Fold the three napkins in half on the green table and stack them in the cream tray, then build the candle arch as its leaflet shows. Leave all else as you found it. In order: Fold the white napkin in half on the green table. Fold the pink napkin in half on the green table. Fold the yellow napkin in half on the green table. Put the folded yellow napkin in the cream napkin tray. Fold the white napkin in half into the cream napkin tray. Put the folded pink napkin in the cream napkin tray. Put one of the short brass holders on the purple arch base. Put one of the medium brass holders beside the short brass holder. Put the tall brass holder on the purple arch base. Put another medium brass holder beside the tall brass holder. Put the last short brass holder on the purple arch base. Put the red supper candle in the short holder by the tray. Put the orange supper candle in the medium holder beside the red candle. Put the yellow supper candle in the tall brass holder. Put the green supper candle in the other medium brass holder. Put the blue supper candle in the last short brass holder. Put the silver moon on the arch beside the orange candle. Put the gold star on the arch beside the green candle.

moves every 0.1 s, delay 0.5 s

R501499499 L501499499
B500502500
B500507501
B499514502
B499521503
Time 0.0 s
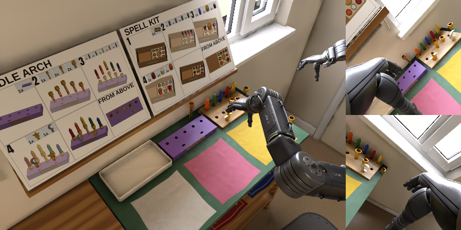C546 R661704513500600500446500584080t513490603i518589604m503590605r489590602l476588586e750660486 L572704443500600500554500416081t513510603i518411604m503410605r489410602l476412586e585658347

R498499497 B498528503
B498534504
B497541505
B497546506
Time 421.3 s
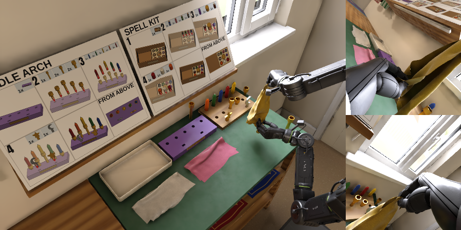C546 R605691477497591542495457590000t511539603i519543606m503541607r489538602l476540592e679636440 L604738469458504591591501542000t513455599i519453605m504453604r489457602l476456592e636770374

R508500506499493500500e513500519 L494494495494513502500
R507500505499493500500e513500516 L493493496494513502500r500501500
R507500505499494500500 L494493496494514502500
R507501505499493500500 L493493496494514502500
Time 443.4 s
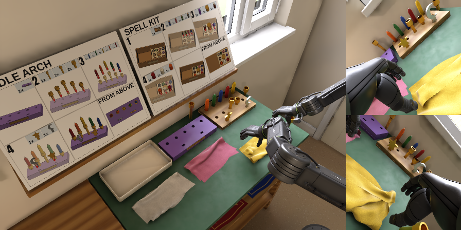C546 R633752478501600500435500576056t512505605i518574606m503574605r489575602l476576591e715674476 L594752452500600500565500424057t512496605i518426605m503426605r489425602l477426592e590675368

R498504500507500505500 L501503499506500505500e496511498
R497506501510500508500 L501506498509500508500e492519493
R496507500511500509500 L502508498511500509500
R496507500512500510500e497519504 L502508498512500510500
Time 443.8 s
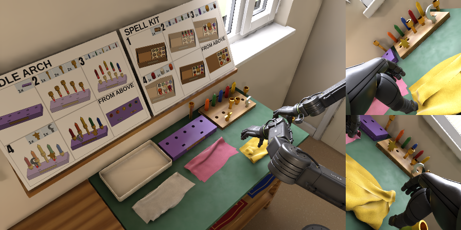C546 R633752478500600500435500576057t512504605i518574606m503575605r489575602l476576591e715674476 L594753452500600500565500424058t512496605i518426605m503426605r489425602l477425592e590675368

R496508500513500511500e499526506 L503509499513500511500
R496508500513500512500e499529506 L503509499513500511500
R496509500513500512500i500501500e497526504 L503510499514500511500
R495508500513500512500i500500499e495522502 L502509499513500511500
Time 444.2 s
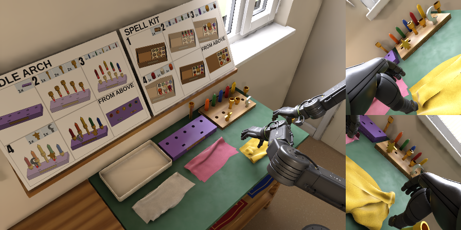C546 R633753479496600506435493576058t512504605i518574606m503575605r489575602l476577591e715675476 L594753452495600505565507424058t512496605i518426605m503425605r489425602l477425592e589678367

R495508500512500511500e492519500 L502509498513500510500
R496507500511500510500 L502508498512500510500
R496508500510500509500i500500501 L502508499510500508500
R497512502507500506500i500500501 L501514500507500506500
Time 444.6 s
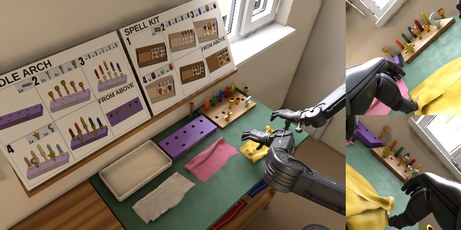C546 R631756479484597520437475573058t512504605i518574606m503575605r489575602l476577591e715682478 L595756452483597519563525427058t512496605i518426605m503425605r489425602l477425592e587684366

R496516504 L499519502
R495517506 L497518504
R493514508 L496512506
R493509508 L495505507
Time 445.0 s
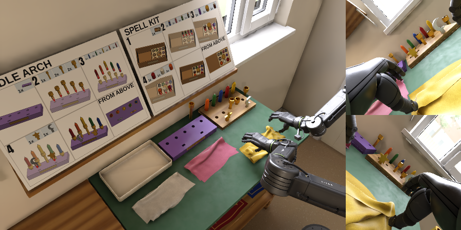C546 R628758480472590533441457569058t512503605i518574605m503575605r489575602l476577591e713688478 L595759452472590533559543432058t512496605i518426605m503425605r489425602l477425592e587691366

R493504508e493502497 L495501507
R494500508 L494498506e502496505
R494497508 L494495506e502494505
R495493507 L495493506e501494503
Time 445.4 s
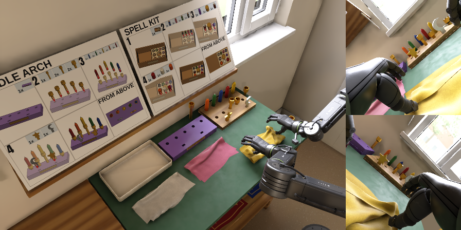C546 R627763482468587538444450566058t512503605i518574606m503575605r489575602l476577591e711694478 L594765453467587538557550434058t512496605i518426605m503425605r489425602l477425592e587697367

R495490506 L495491506
R495488505 L496490506
R495488506 L495490506
R494490506 L493491507
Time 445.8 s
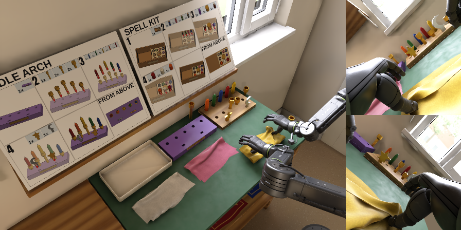C546 R624765485468587538444450566058t512503605i518574606m503575605r489575602l476577591e709696477 L592766455467587538556550434058t512496605i518426605m503425605r489425602l477425592e588698369

R494491507 L493492508
R496494505 L495494506
R498496503
hold
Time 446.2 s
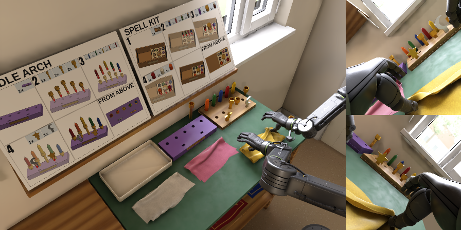C546 R622762487468587538444450566058t512503605i518574606m503575605r489575602l476577591e709693477 L590763458468587538556550434058t512496605i518426605m503425605r489425602l477425592e588696369

hold
hold
hold
hold
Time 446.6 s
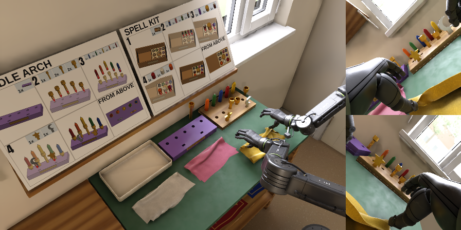C546 R620760489468587538444450566058t512503605i518574606m503575605r489575602l476577591e709693477 L588761460468587538556550434058t512496605i518426605m503425605r489425602l477425592e588695370

hold
R503497499i500501500m500501500r500501500 L499500504
R505494499m500501500 L498500508
R506492499 L497501511
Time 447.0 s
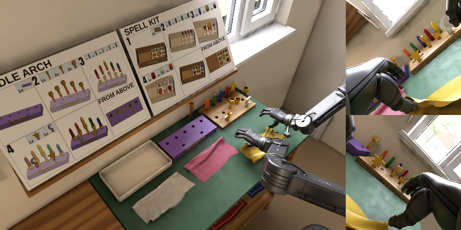C546 R620760490468587538444450566058t512503605i518574606m503575605r489575602l476577591e709692477 L588761460467587538556550434058t512496605i518426605m503425605r489425602l477425592e588695370

R506492499i500501500r500499500 L497502511
R507493498t501505500i500499500m500498500 L497505511e505503511
R507494497t500501500i500499500m500499500 L497507510
R507494497500499500500t500505500i500498500m500498500 L497508508
R507494497500497500500t500498500i500500499m500501500 L497509506
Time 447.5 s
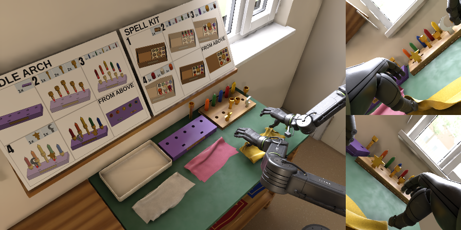C546 R621759489468587538444450566059t512503605i518575606m503575605r489576602l476577591e709692477 L587761462468587538556550434058t512496605i518426605m503425605r489425602l477425592e588695370

R508494496500496500500m500501500e514503505 L498508504
R508494497500496500500i500501500m500501500e515504505 L499507502
R508495496500495500500e516504505
R508496496500495500500e514500504
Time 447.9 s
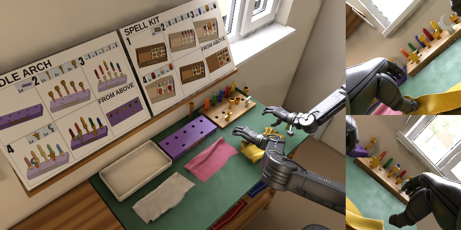C546 R623757489468587538444450566056t513506605i518574606m503574605r489575602l476577591e711690478 L586763466468587538556550434058t512496605i518426605m503425605r489425602l477425592e590696373

R508497495500495500500 L502494500
R507497496500495500500 L504489500
R507498496500495500500 L509482498
R507497497500496500500e507500501 L514477495e499484499
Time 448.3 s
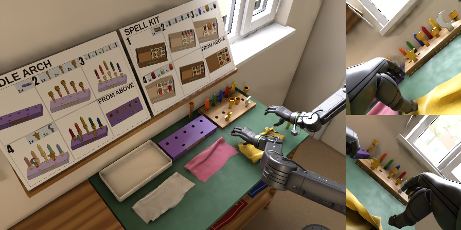C546 R625755488466587536440450563058t512504605i518575605m503575605r489575602l476577591e716691480 L585766468468587538556550434058t512496605i518426605m503425605r489425602l477425592e591699375

R507498496500496500500e509499502 L520475492
R506497496500496500500e509498502 L523475490
R506498496500496501500e509499502 L525481486
R505498497500496501500 L524487485
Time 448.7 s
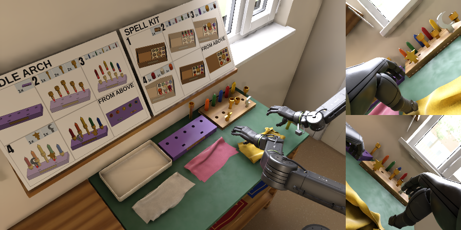C546 R627754487464587534437450559058t512504605i518575605m503575605r489575602l476577591e720690481 L586763468467587538556550434058t512496605i518426605m503425605r489425602l477425592e591697375

R504499497 L517493488
hold
hold
hold
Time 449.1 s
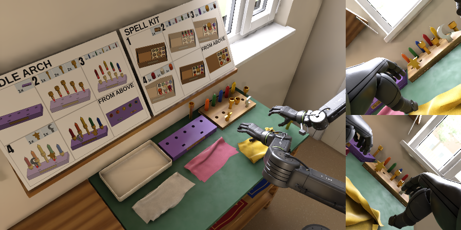C546 R629753486463587533434450557058t512504605i518575605m503575605r489575602l476577591e723690481 L592756465467586538556550434058t512496605i518426605m503425605r489425602l477425592e590692374

hold
R501500496498501498500 L502500495498500498500
R502501493496502495500r500499500l501499500 L503501492496500496500r500501500l500499500
R503502491494503494500t500505500i500497500m500498500 L503502489494500495500t501495500i500503500m500502500
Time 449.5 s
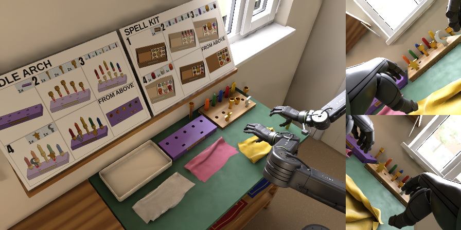C546 R630753485461586532433450555058t512504605i518575605m503575605r489575602l476577591e725689481 L597754462467587538556550434058t512496605i518426605m503425605r489425602l477425592e590690373

R503502490494504493500t500501500i500498500r500499500l500499500 L503502487493500494500t500498500i500502500l500501500
R504503489493504493500t500508500i500496500m500497500 L503502486492500494500t500495500i500503500r500501500l500501500
R504503488493504492500t500500499i500499500r500498500l500498500 L504502485491500493500t500489500i500506500m500504500r500502500l500501500
R504504487492504491500t500504500i500498500e489489496 L503503485491500492500t500501500i500501500m500501500
R504503487492504491500t500498500m500499500r500498500e488488496 L503503484491500492500t500502500r500502500l500501500e499491493
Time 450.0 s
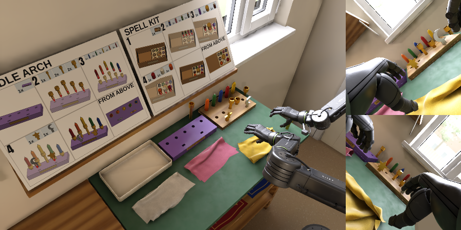C546 R631754484464588530432453557058t512504605i518575605m503575605r489574602l477576591e724689481 L598754461470588536558547433058t512496605i518426605m503425605r489426602l477425592e590690373

R504504487491504491500 L504503484491500492500t500505500m501500500
R504504487491504491500t500499500m500498500r500498500l500499500 L504503483490500492500t500501500i500501500m500501500r500502500l500501500
R505504488492504491500 L504503484490500492500i500501500r500501500l500501500
R504504488492504491500m500499500l500498500 L504503485491500492500t500499500m500502500r500501500l500501500
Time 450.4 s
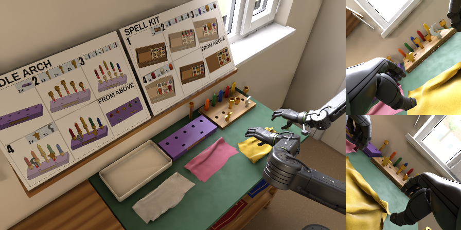C546 R632755480474594523432465564050t513509604i518571605m503572605r490573602l477574591e721686480 L599756455477594526561534429045t513488605i517431605m503429605r489427602l477426592e588687369

R504504489493504492500t500505500i500497500m500499500 L504503486492500493500t500495500i500503500r500501500l500501500
R504503489493504492500t500501500i500498500m500499500r500499500 L503503486492500493500t500499500i500501500l500501500
R504503490493504493500t500506500i500497500m500498500 L503503487493500494500t500496500i500503500m500502500r500501500
R503502490494503494500t500499500i500501500m500499500 L503502488493500494500t500501500i500499500m500501500
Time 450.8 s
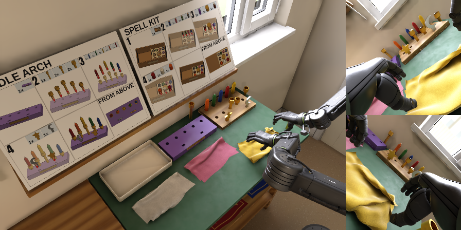C546 R633757476483597515432477570049t513508605i518570605m503571605r490571602l477573591e719683479 L600757450485597517564523426050t512492605i517430605m503429605r489429602l477427592e588685367

R502501493496502496500i500501500 L503501492i500499500
Ri500501500 Li500499500
hold
hold
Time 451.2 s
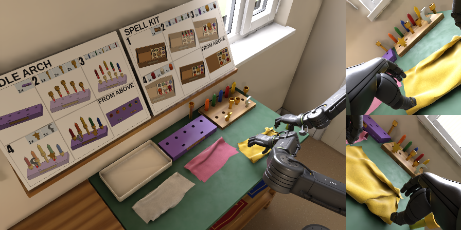C546 R635758472493599508434490574045t513511605i518568605m503569605r490570602l477571591e716682478 L601758445494599508565510425045t513489605i517432605m504431605r489430602l477429592e587683365

R501508500498500499500i500499500r500499500l500499500e497502499 L499507500498500499500t500501500i500499500m500499500r500499500l500499500e501502505
R501516500497500498500 L499515500497500498500e502506508
R501521500497500498500 L499521500e502508509
R501521500 L500521500e501510507
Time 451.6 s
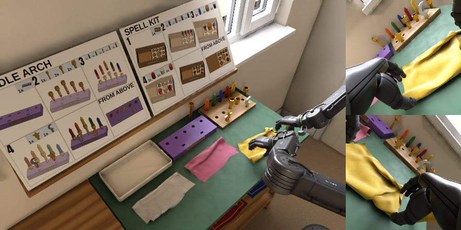C546 R636759470498600503435496576046t512510605i518569605m503569606r490570602l477571591e714681478 L602759443498600503565503424046t512490605i517431605m504432605r489430602l477429592e587682363

R501519499 L500519500e500512505
R501516499 L501516499
R501513499 L501513499500500500500
R501510499 L501509499
hold
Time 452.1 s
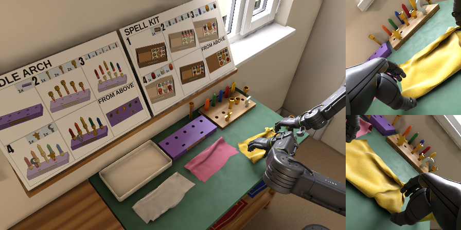C546 R636764470500600500435500576045t513510605i518568605m503569606r490569602l477570591e713684478 L602764443500600500565500424047t512490605i518431605m504431605r489430602l477428592e587684365

L501502500
hold
hold
Rm500499500
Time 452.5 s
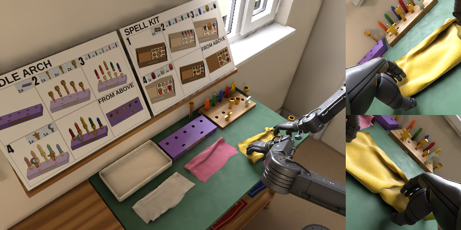C546 R636769470500600500435500576045t513510605i518568605m503569606r490569602l477570591e712686478 L602769443500600500565500424047t512490605i518431605m504431605r489430602l477428592e587687366

Lm500499500
R501500500 L500500499
hold
R501501500
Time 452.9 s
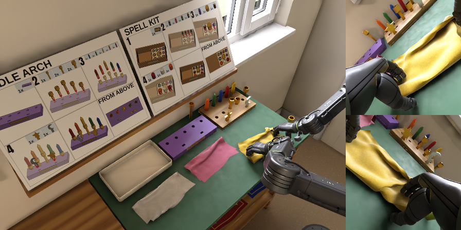C546 R636770470500600500435500576045t513510605i518568605m503569605r490569602l477570591e711687478 L602771443500600500565500424047t512490605i518431605m504431605r489430602l477428592e587688367

L501501499
Rt500505500i500495500m500495500r500495500l500494500 Lt500496500i500505500m500505500r500505500l500505500
hold
Rt500505500i500495500m500495500r500495500l500494500 Lt500496500i500505500r500505500l500504500
R501500499t500504500i500495500m500495500r500495500l500494500 Lt500496500i500505500m500505500r500505500l500504500
Rt500504500i500494500m500495500r500494500l500494500 Lt500496500i500505500m500505500r500505500l500504500
Rt500504500i500494500m500495500r500494500l500494500 Lt500495500i500505500m500505500r500505500l500504500
Rt500505500i500494500m500495500r500494500l500495500 Lt500495500i500505500m500505500r500505500l500504500
Rt500505500i500493500m500495500r500494500l500495500 Lt500495500i500506500m500505500r500505500l500505500
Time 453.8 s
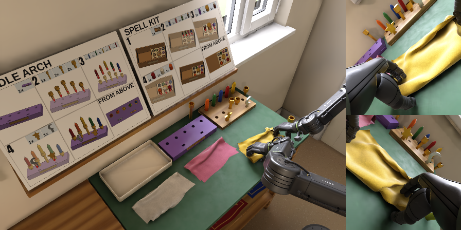C546 R636770470500600500435500576039t513513605i518565606m504566605r490565602l477565591e712688478 L602771443500600500565500424042t512488605i517433605m504433605r489433602l477432592e587689367

Rt500505500i500493500m500495500r500494500l500495500 Lt500495500i500506500m500505500r500505500l500505500
R501501499t500505500i500492499m500495500r500494500l500496500 Lt500494499i500507499m500505500r500505500l500505500
Rt500505500i500492499m500495500r500494500l500496500 L501501499t500494499i500507499m500505500r500506500l500505500
Rt500505500i500493499m500495500r500494500l500496500 Li500506500m500505500r500506500l500505500
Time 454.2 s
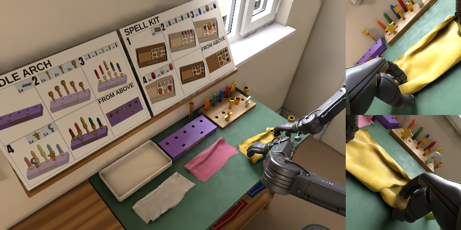C546 R636770470500600500435500576030t513518605i518560606m504560605r490558602l477558591e712688478 L602771443500600500565500424033t513483605i517437606m504439605r489439602l477437592e587689367

Rt500505500i500494500m500495500r500494500l500496500 Lt500497500i500505500m500505500r500506500l500505500
Rt500506500i500495500m500495500r500494499l500495500 Lt500497500i500505500m500505500r500506500l500505500
Rt500507500i500494500m500495500r500494499l500495500 Lt500497500i500507499m500505500r500506500l500506500
Rt500508499i500493499m500495500r500495500l500495500 Lt500496500i500506500m500505500r500506500l500506500
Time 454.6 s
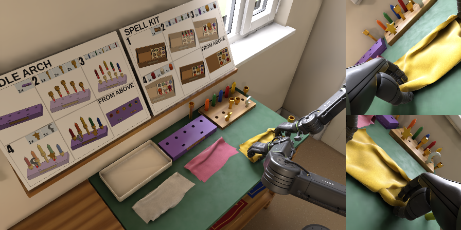C546 R636770470500600500435500576016t513524605i518553606m504554605r490550603l477552591e712688478 L602771443500600500565500424020t513476605i517442605m504445605r489446602l477444592e587689366

Rt499509499i500493498m500494500l501495500 Lt500496500i500506500m500505500r500506500l500506500
R501501500t500503499i500494498m500494500r500498500 Lt500496500i500505500m500505500r500505499l500506500
Rt501514496i499493498m500497499 Lt500495500i500507499m500505500l501505500
R501501500t503530486i498485493m500493495l500499500 Lt500494500i500508499m500506500
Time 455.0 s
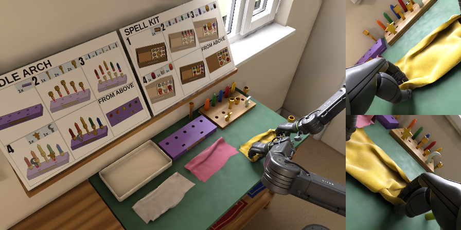C546 R636770470500600500435500576007t513528605i518547606m504549605r490543602l476547592e712688478 L602771443500600500565500424011t513473604i517447606m504451605r489453603l477449592e587689367

Rt506543474i496478488m501489493 L501501499i500507498m500504499
Rt508545470i497476486m501489493 Lt500497499i500507498m500501499
L500501499t502479492i499511496m500507496
R500501499t508542471m500489494 Lt504464482i498518492m501512494
